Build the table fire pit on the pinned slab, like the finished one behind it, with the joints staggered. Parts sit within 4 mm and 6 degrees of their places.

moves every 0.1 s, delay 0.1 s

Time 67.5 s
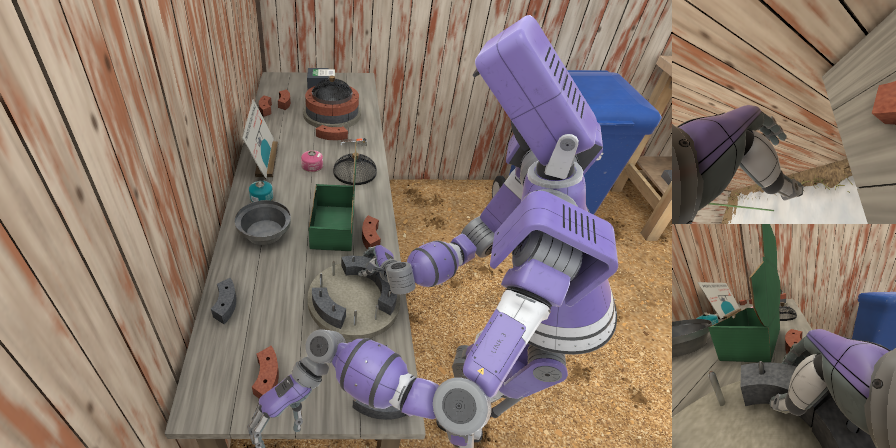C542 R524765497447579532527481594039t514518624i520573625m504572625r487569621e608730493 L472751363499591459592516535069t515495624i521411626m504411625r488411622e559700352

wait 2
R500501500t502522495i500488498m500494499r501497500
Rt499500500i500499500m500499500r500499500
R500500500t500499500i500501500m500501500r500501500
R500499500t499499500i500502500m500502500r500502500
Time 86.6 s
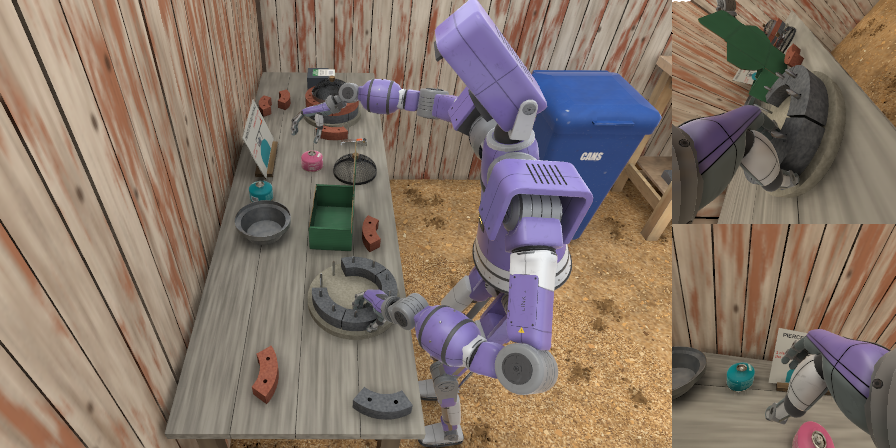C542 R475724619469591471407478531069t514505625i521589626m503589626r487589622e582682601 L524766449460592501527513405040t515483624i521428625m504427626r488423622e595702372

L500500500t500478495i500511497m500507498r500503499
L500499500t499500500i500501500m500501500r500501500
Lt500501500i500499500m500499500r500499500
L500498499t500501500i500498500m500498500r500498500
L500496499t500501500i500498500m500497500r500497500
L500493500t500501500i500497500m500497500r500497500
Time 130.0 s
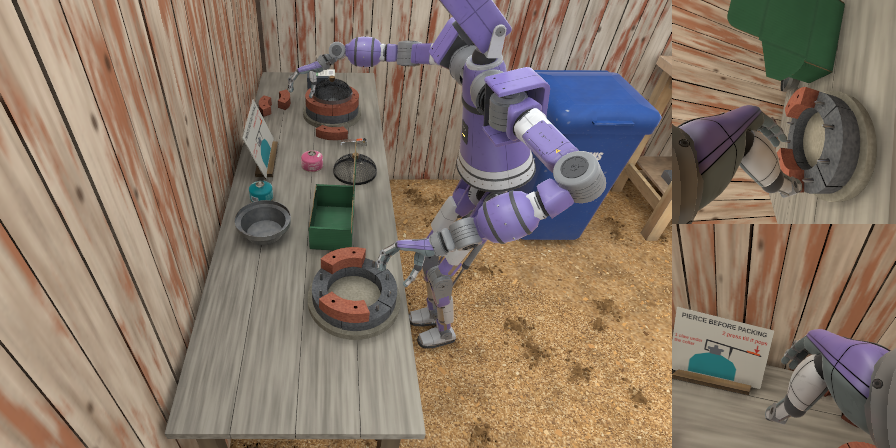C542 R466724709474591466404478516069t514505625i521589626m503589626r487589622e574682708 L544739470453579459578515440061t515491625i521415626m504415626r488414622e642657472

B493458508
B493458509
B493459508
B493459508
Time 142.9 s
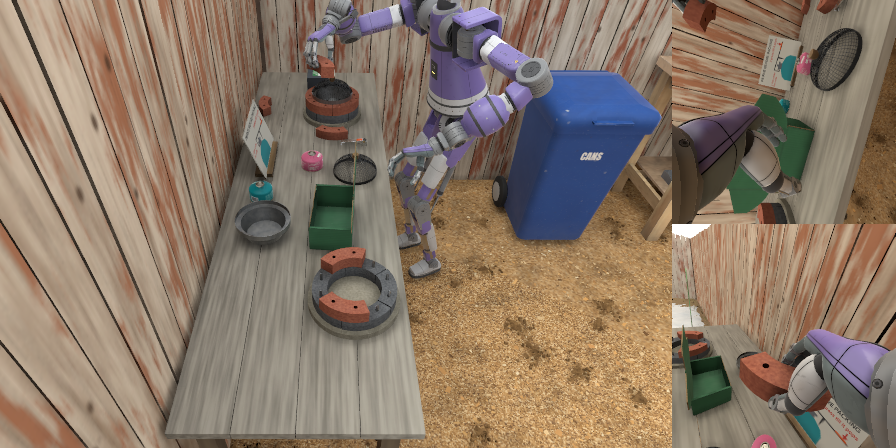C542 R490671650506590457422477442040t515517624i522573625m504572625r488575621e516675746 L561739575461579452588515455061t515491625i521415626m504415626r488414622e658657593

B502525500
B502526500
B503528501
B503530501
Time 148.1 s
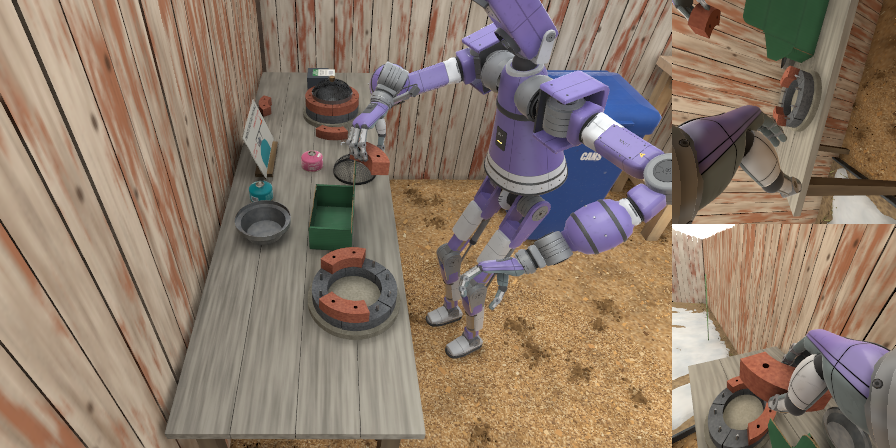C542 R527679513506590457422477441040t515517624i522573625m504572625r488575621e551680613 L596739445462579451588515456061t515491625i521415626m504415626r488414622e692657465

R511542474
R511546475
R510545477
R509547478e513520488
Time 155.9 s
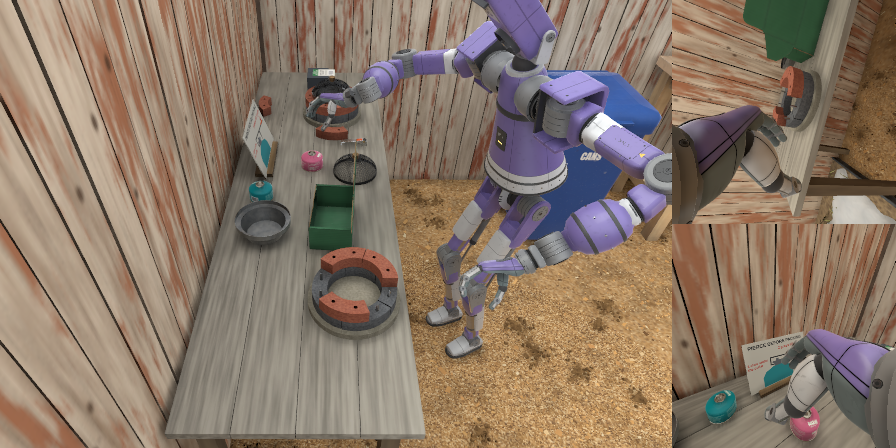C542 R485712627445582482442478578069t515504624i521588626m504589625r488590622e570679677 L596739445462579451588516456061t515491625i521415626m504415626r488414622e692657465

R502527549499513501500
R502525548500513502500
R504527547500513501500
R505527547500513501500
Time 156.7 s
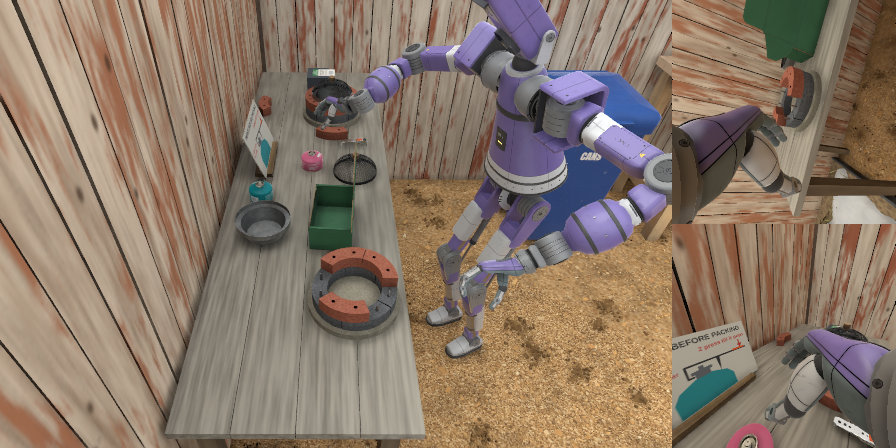C542 R488735669439579503477478595069t515504624i521588626m504589625r488590622e580680686 L596739445462579451588515456061t515491625i521415626m504415626r488414622e692658465

R513529544500513501500e505501503
R514528543500512501500
R517530544500513501500
R519530541500513501500
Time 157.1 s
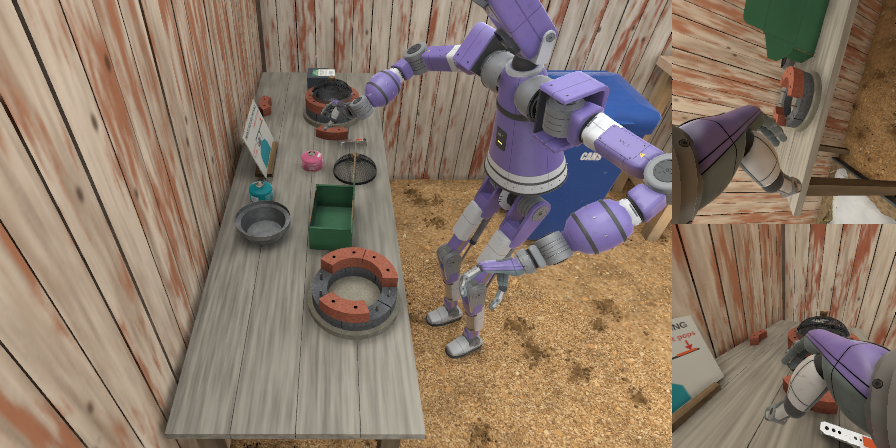C542 R495748688439578515496478598069t515504624i521588626m504589625r488590622e582681687 L596739445462579451588515456061t515491625i521415626m504415626r488414622e692658465

R517524533501512501500t500501500
R515520526501511501500
R510513517500508501500
R506508510500504500500
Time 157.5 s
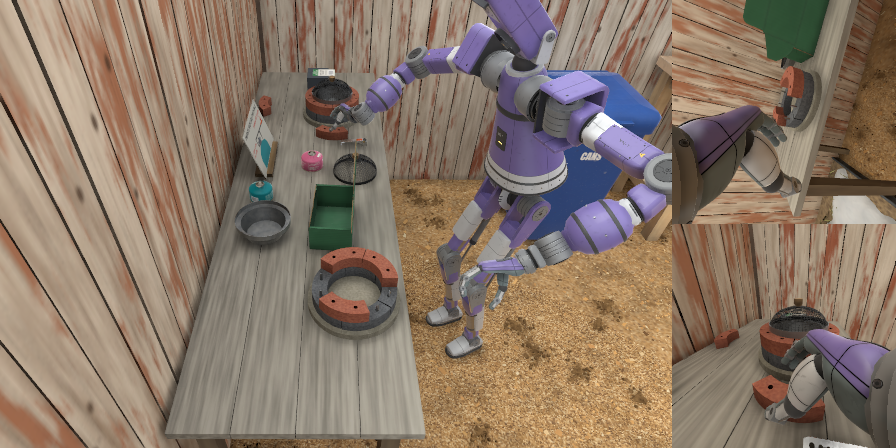C542 R500756700441577524510478597069t515505624i521588626m504589625r488590622e583685686 L596739445462579451588515456061t515491625i521415626m504415626r488414622e692658465

hold
R501501501
hold
hold
hold
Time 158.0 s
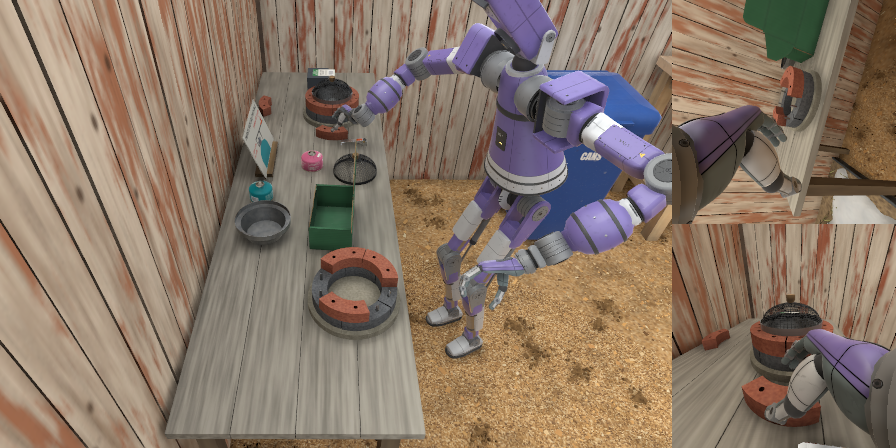C542 R501758702441577525512478597069t515505624i521588626m504589625r488590622e584685686 L596739445462579451588515456061t515491625i521415626m504415626r488414622e692658465

R497505500t500505500i500496500m500495500r500495500
R495512501
R494518502t500505500m500495500r500495500
R494520502t500505500i500496500m500495500r500495500
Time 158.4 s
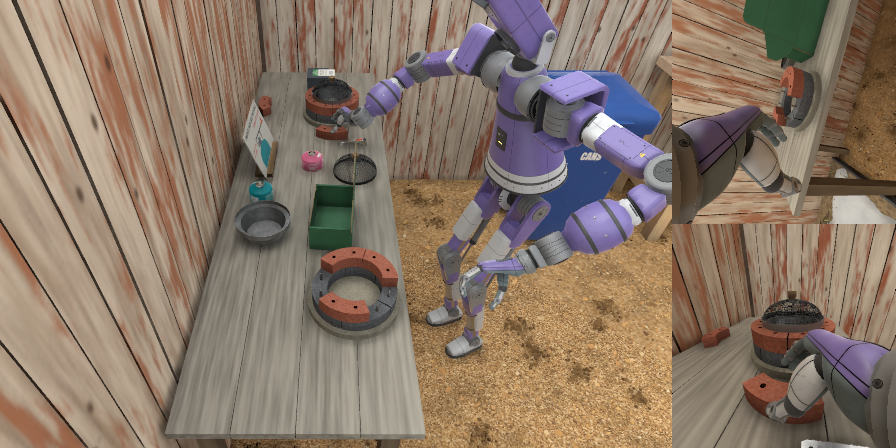C542 R500762702441577525512478597060t515509624i521585626m504584625r488585622e583689683 L596739445462579451588515456061t515491625i521415626m504415626r488414622e692658465

R496520501t500505500i500496500m500495500r500495500
R498518501500501500500i500496500m500495500r500495500
R499513500t499504500i500496500m500495500r500495500
R500508500t499504500i500495500m500495500r500495500
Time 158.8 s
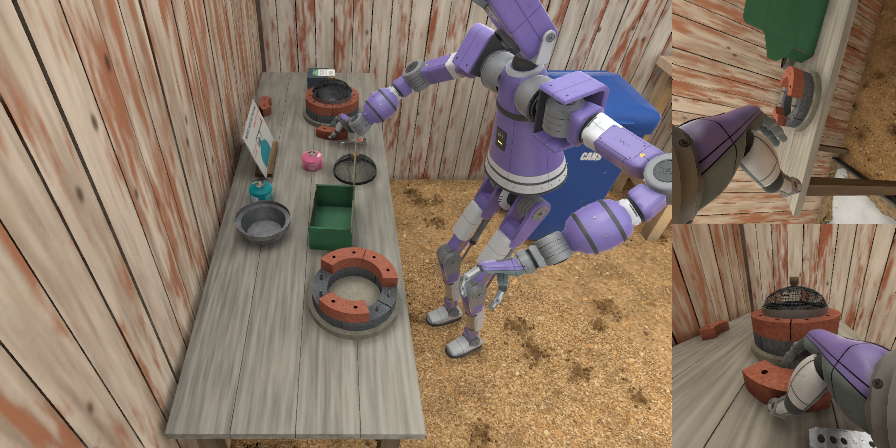C542 R498770702441577525513478597050t515514624i521580626m504578625r488579622e581695679 L596739445462579451588515456061t515491625i521415626m504415626r488414622e692658465

R500504500t500504500i500495500m500495500r500495500
Rt500504500i500494500m500495500r500495500
R500501499t500499500i500499500m500495500r499500500
Rt500508499i500495499m500499500r499499500
Rt502524495i500487497m500495498r500497499
Rt503538488i500479494m500491496r500494499
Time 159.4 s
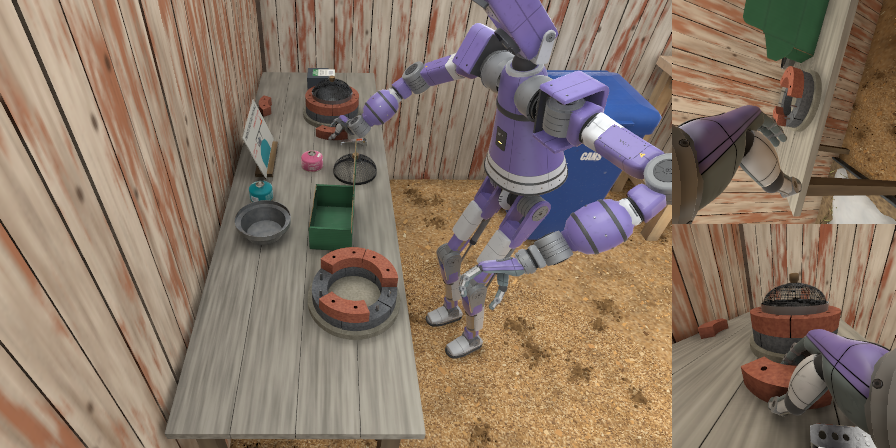C542 R498771703441577525513478597042t515518624i521576625m504574625r487576622e581695678 L596739445462579451588515456061t515491625i521415626m504415626r488414622e692658465

Rt503540486i500477494m500488496
Rt503540486i500475494m500487497r500494499
Rt502539486
R500498500
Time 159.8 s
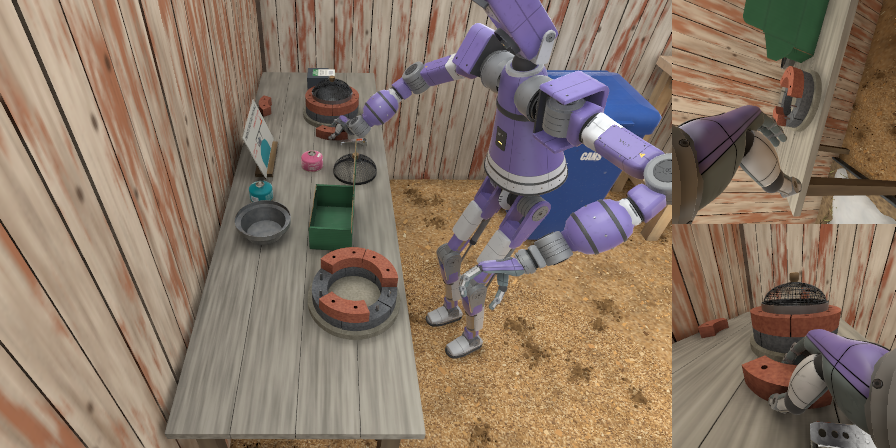C542 R499771702441577525513478597040t516519624i521575625m504573625r487574621e581695678 L596739445462579451588515456061t515491625i521415626m504415626r488414622e692658465

R500495500i499475493
R500487500501500500500
R500478500e501483511
R501467497500498500500
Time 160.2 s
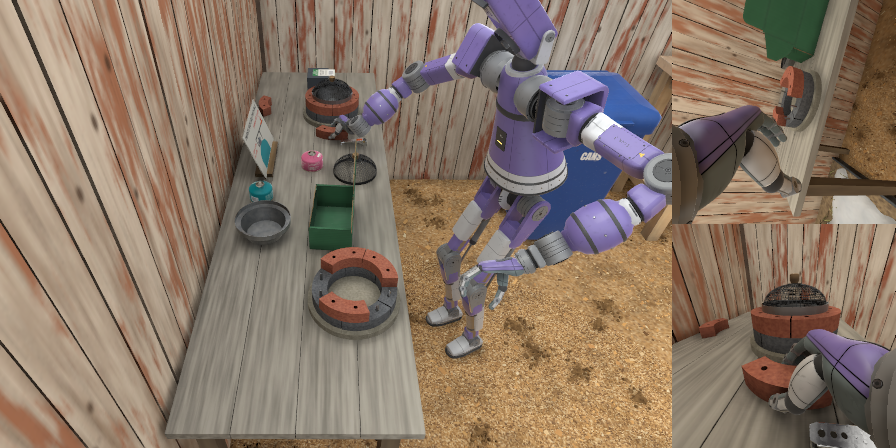C542 R499766702441577526512477597040t515519624i520575625m503573625r487574621e581692681 L596739445462579451588515456061t515491625i521415626m504415626r488414622e692658465

R501458494500496500500
R502451490500495500500
R502448485500495500500
R502448480500495500500
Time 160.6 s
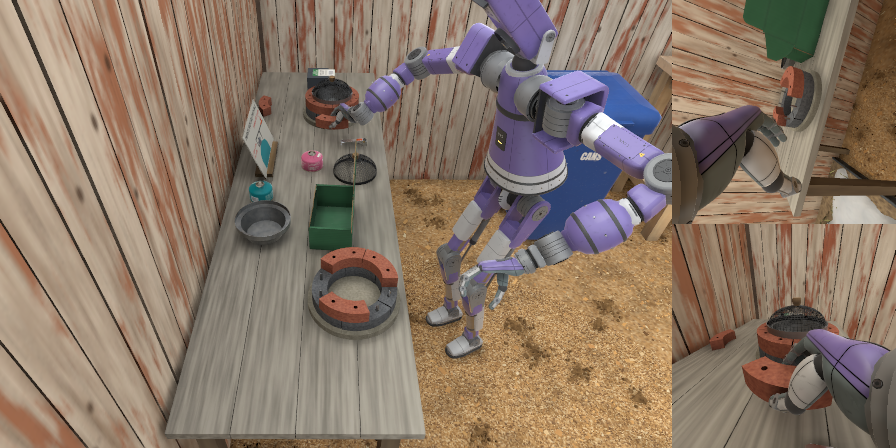C542 R499747698440577521506478597040t515519624i520575625m503573625r487574621e584679689 L596739445462579451588515456061t515491625i521415626m504415626r488414622e692658465

R502449477500495500500
R502451474501495500500t502540485m501488496r501495499
R502452471500495501500
R503455467500495500500
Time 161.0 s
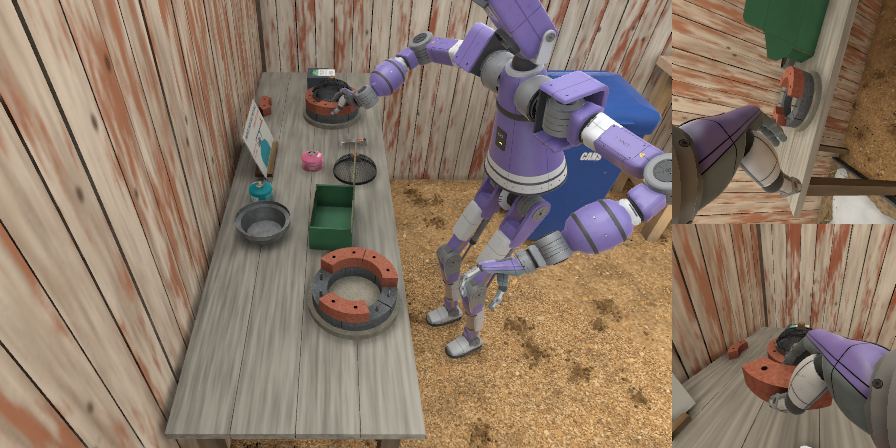C542 R500727686439577517499477597040t515519624i520575625m504573625r488574621e587669693 L596739445462579451588515456061t515491625i521415626m504415626r488414622e692658465

R503457466500495500500
R502459464500495500500
R502461462500495501500
R503464459500495501500e488504492
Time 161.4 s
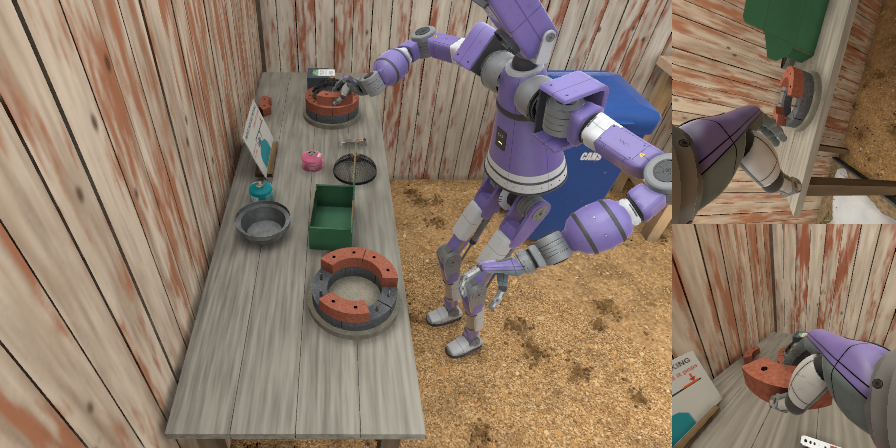C542 R502712673438577513493477597040t515519624i520575625m504573625r488574621e585667693 L596739445462579451588515456061t515491625i521415626m504415626r488414622e692658465

R504465457500495500500e484507489
R504467456500495500500e480511484
R503470457500495500500e478512482
R502477467e482505486
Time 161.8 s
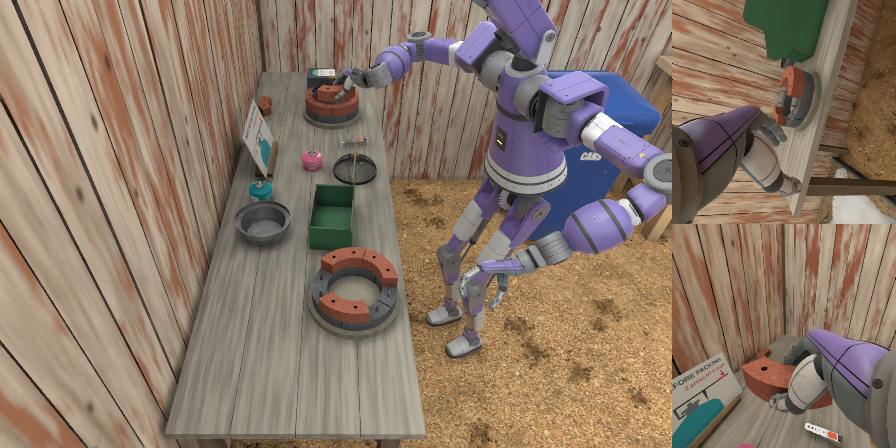C542 R503698655437577509486477596040t515519624i520575625m504573625r488574621e577671687 L596739445462579451588515456061t515491625i521415626m504415626r488414622e692658465

R501487476500497500500e485492490
R501489482e487476494
R502490484500498500500e488469495
R502489484e489470495
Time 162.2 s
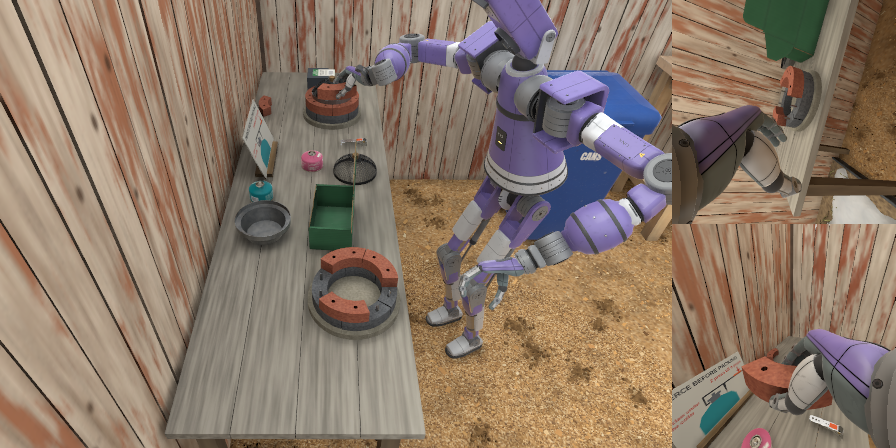C542 R504692644437577507482477596040t515519624i520574625m504573625r488574621e571664683 L596739445462579451588515456061t515491625i521415626m504415626r488414622e692657465

R502489480499498500500e487470490
R502486474499497500500e485465485
R503483470500497500500e483463480
R504481465500497500500e482464474
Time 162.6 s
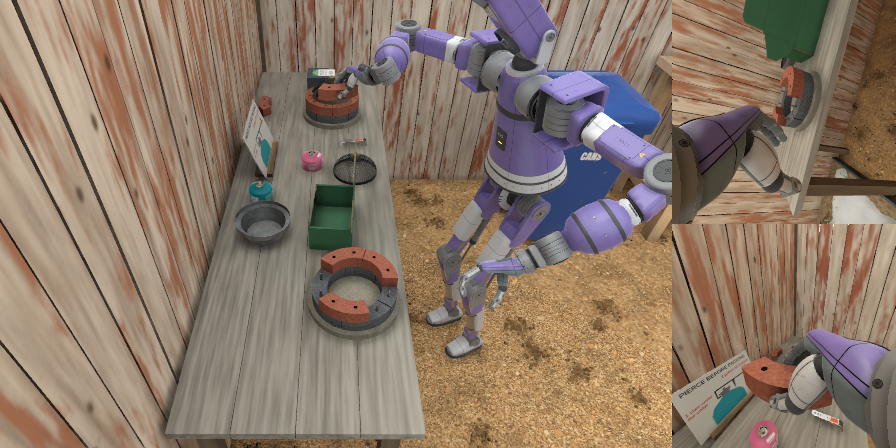C542 R505687635436577504479478595040t515519624i520574625m504573625r488574621e565650676 L596739445462579451588515456061t515491625i521415626m504415626r488414622e692657465

R504481457500496500500e481464467
R504479451500495501500e481464460
R505483448501495500500e482469457
R505487448500495499500e485474455
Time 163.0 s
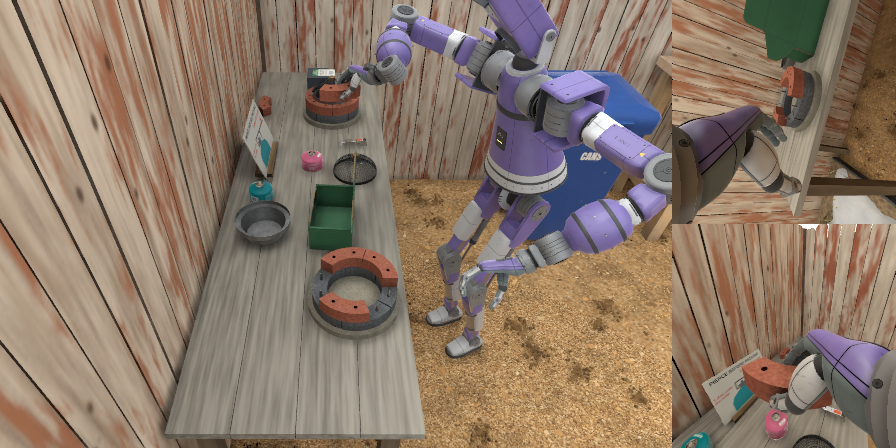C542 R507680616436577501474477594040t515519624i520574625m504573625r488574621e557635660 L596739445462579451588515456061t515491625i521415626m504415626r488414622e692658465

R505488448500495500500t502540485i501477494e488478455
R505493451500495500500e489488458
R504498459500495500500e491497466
R503500471500496500500e495498477
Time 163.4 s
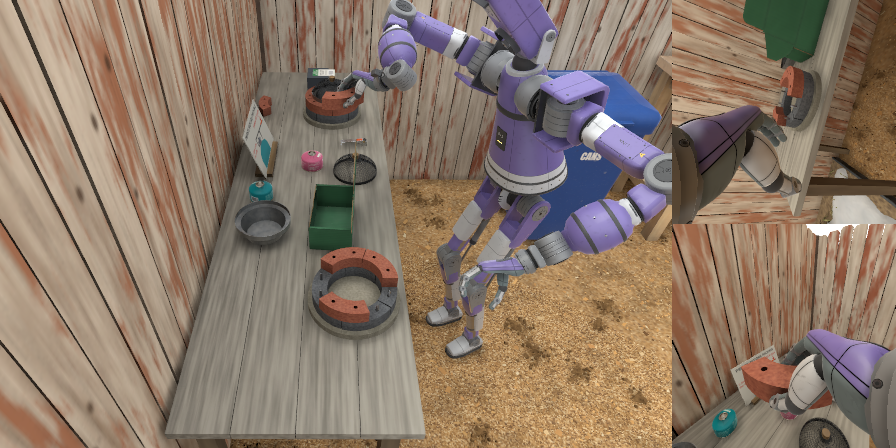C542 R509677592436577496466477591040t514518624i521574625m504573625r488574621e552630642 L596739445462579451588515456061t515491625i521415626m504415626r488414622e692658465

R502501483499497500500
R501500491
hold
hold
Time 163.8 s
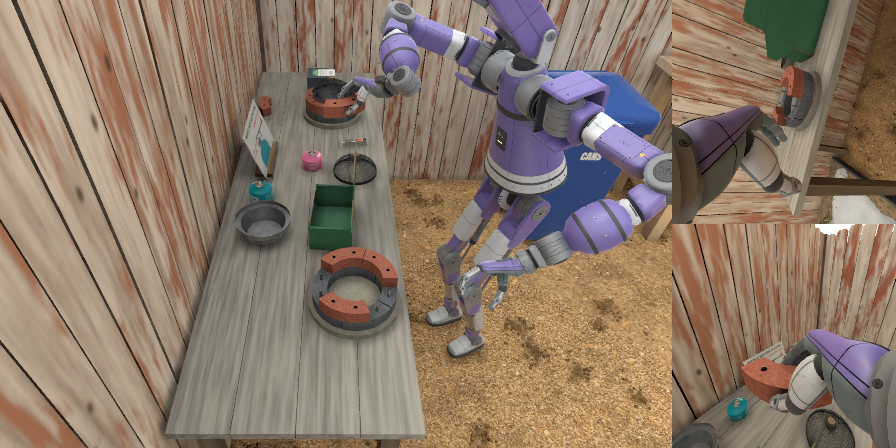C542 R509677587436577494464478591040t514518624i521574625m504573625r488574621e551630638 L596739445462579451588515456061t515491625i521415626m504415626r488414622e692658465

hold
B501501502
B503506509
B507513519
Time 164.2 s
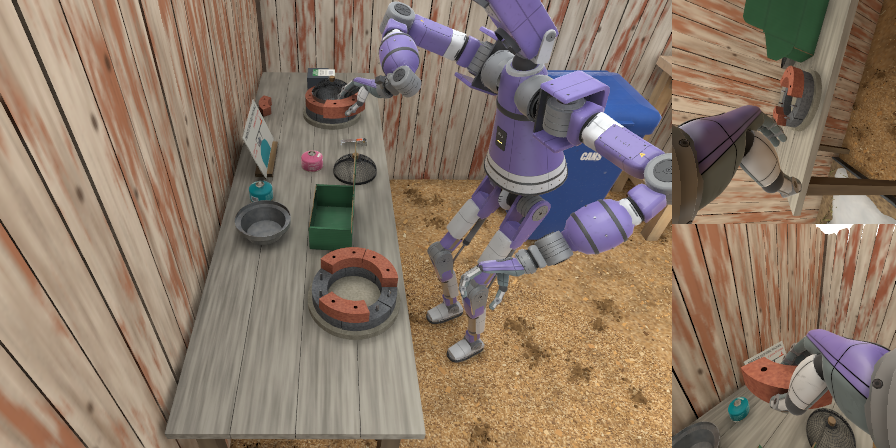C542 R509677585436577493463478590040t514518624i521574625m504573625r488574621e550630636 L597739444462579451589515457061t515491625i521415626m504415626r488414622e693658465

R501499497501500500500 B511520530
B514526538
B516530545
B518534550
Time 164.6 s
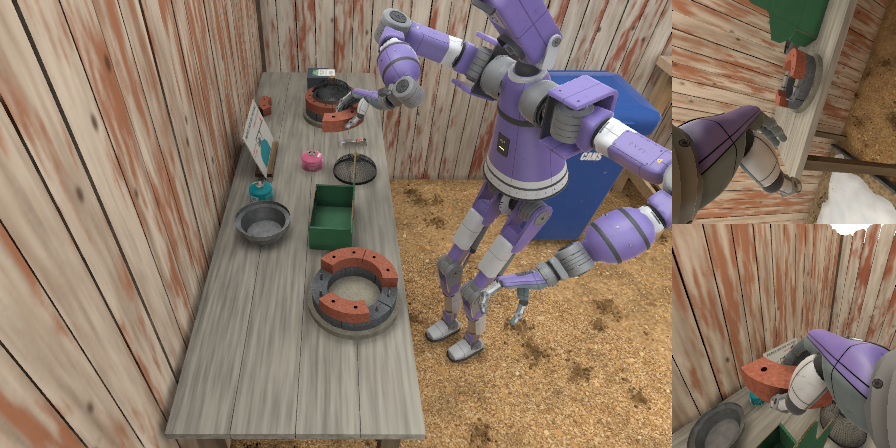C542 R508677554438577485452477585040t514518624i521574625m504573625r488574621e544630614 L613739425469579446594515468061t515491625i521415626m504415626r488414622e704658459

Rt504541485 B518535552
B517533549
B516532547
B515528541
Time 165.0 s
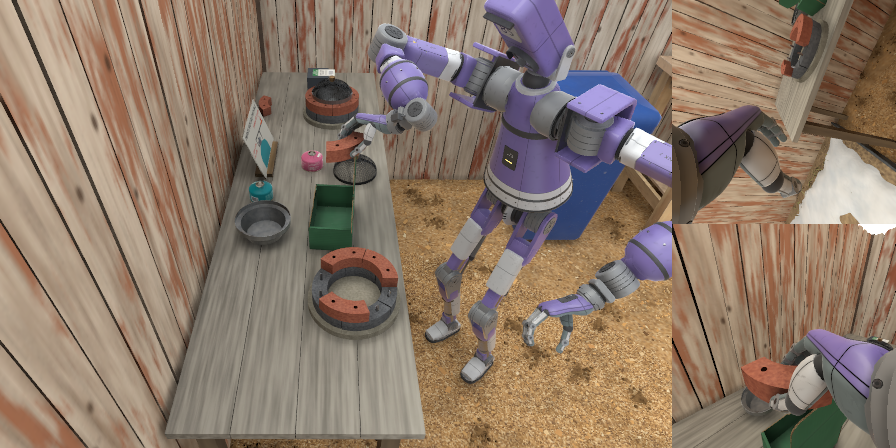C542 R512677521440577478441477578040t514518624i521574625m504573625r488574621e539630581 L633739407476579443597515481061t515491625i521415626m504415626r488414622e720658452

B512523534
B508515524
B505508514
hold
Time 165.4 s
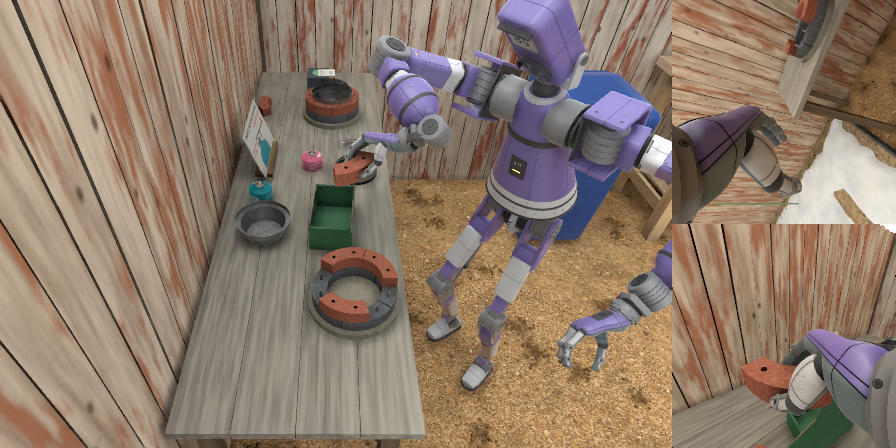C542 R516677502442577473435477573040t514518624i521574625m504573625r488574621e538630564 L646739398481579441598516489061t515491625i521415626m504415626r488414622e729658450

hold
hold
hold
hold
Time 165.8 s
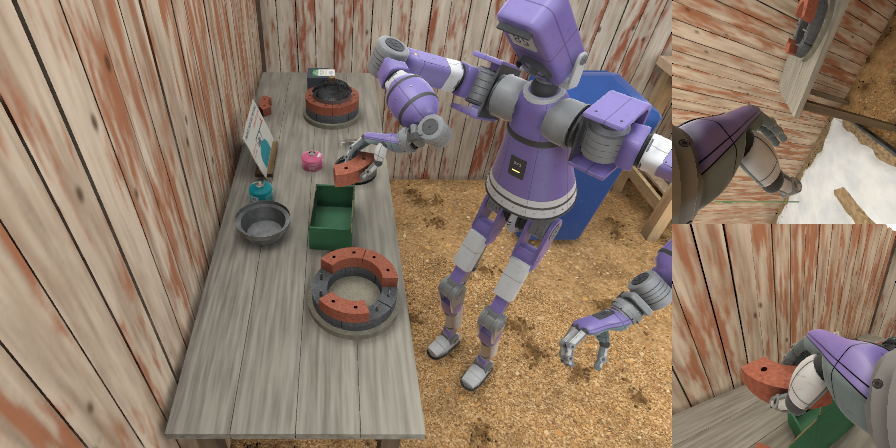C542 R516677503442577473435477573040t514518624i521574625m504573625r488574621e538630565 L645739398481579441598515489061t515491625i521415626m504415626r488414622e729658450

hold
hold
R503500496t505541485r500495500
R506504490500499500500
R510513480500497500500
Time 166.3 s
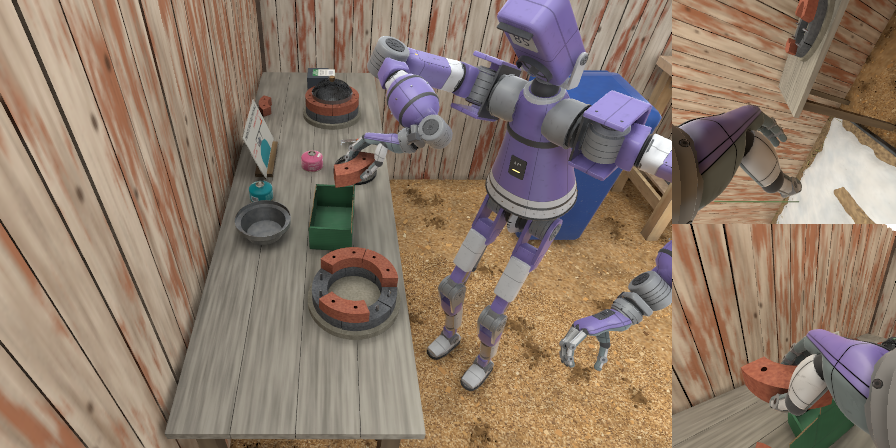C542 R517678501443577472435477572040t515518624i521574625m504573625r488574622e538630562 L645739398481579441598515489061t515491625i521415626m504415626r488414622e729658450

R513523471500497500500
R516531466500496500500e503526465
R516535464500496500500e504534465
R516538465500496500500r500494499e506538467
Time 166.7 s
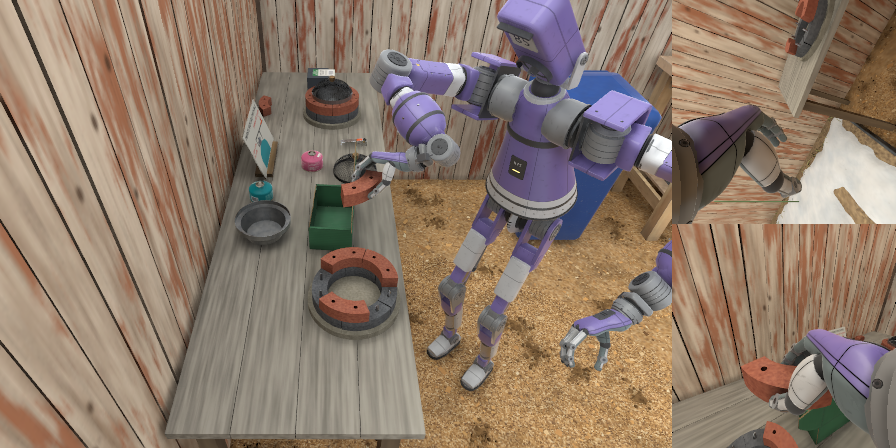C542 R523691487444577470431477569040t515518624i521574625m504572625r488574622e540641548 L645739398481579441598515489061t515491625i521415626m504415626r488414622e729658450

R517542466499495500500e509540468
R517543468499495500500e512539471
R516543470499496500500
R514545472500496500500
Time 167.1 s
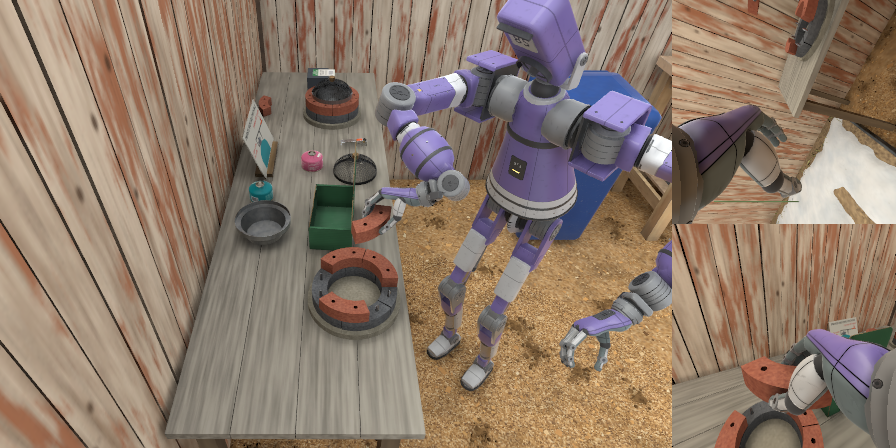C542 R530710472446577466427478565040t515518624i521574625m504572625r488573622e545657535 L645739398481579441598515489061t515491625i521415626m504415626r488414622e729657450

R513547474500496500500
R512547476499495500500
R510546479499495501500e520536486
R508542484500496500500e519539492
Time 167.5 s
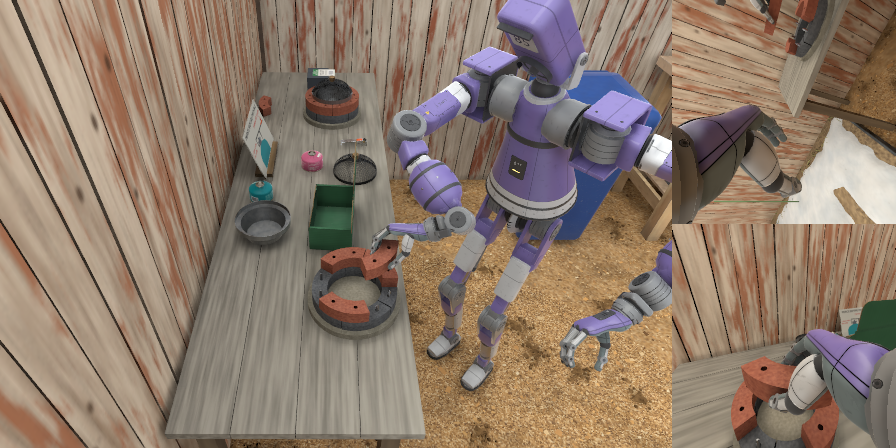C542 R535728463448577463423478560040t515518624i521574625m504572625r488573622e554672527 L645739398481579441598515489061t515491625i521415626m504415626r488414622e729657450

R506534488500496500500e515535498
R503522493e510525501
R502513497e506515501
R500504499
